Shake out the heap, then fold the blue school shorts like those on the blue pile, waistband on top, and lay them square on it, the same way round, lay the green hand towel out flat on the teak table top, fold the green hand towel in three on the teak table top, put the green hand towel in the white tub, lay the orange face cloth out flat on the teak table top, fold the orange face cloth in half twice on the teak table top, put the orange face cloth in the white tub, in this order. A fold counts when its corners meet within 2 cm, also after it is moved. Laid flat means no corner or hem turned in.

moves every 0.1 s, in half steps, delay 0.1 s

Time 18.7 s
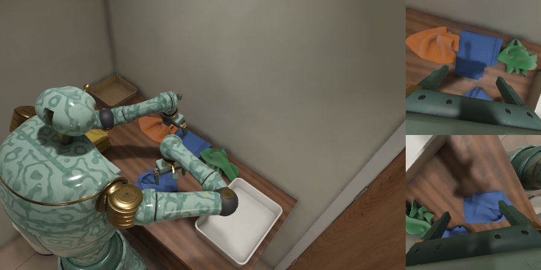C548 R496772428500600499411500455110e543715373 L499762492518596523578500438110e424741479

R500508500502500500500e502500502 L500502500
Re502496500
L498500498
hold
hold
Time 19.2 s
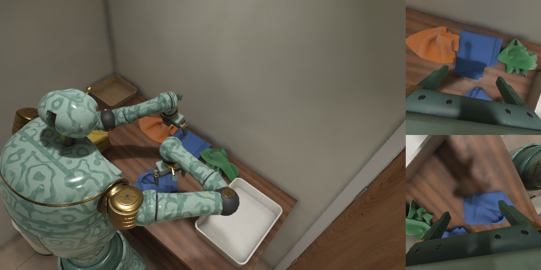C548 R496774428500600500411500455110e544715373 L499762492518596523578500438110e424742480

hold
L491504491500506502500
L483506484501514504500e482504513
L479508479499520504500e475498524
L474508478499522504500e474494528
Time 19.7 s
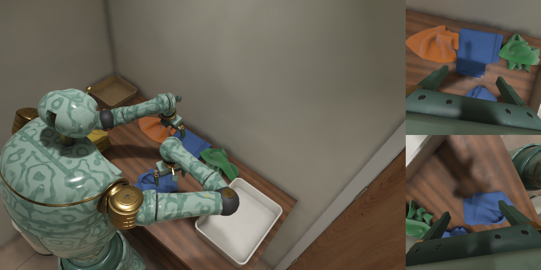C548 R496774428500600500411500455110e544715373 L496763489518596521572502431110e421742482

L472508476497524507500e474494530
L472508474497524507500e474490530
L470510472497526507500e474488530
L467510469497530509500e474488528
L465512467497530509500e476488526
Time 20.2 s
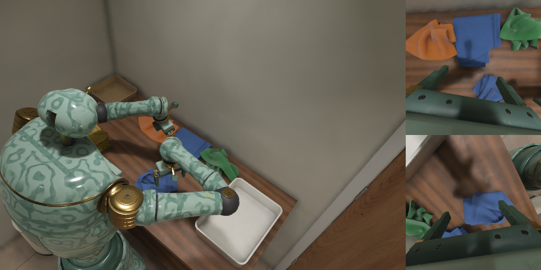C548 R496774428500600500411500455110e544715373 L488766482517597515553504415110e414740490

L463512467497532509500
L463512467497532509500
L462512465497532509500
L462512465497532509500e480492515
L461512467496532511500
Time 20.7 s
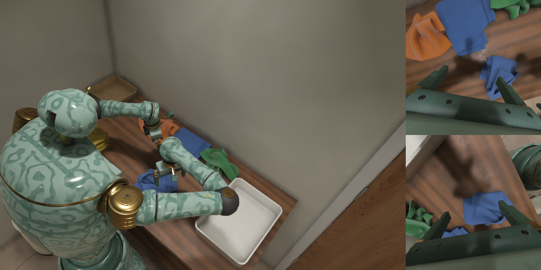C548 R496774428500600500411500455110e544715373 L477769473513599509525505403110e408739495

L461512467498532510500
L463512467497532509500
L465510469497530509500
L467510471497528509500
L468510473497528507500
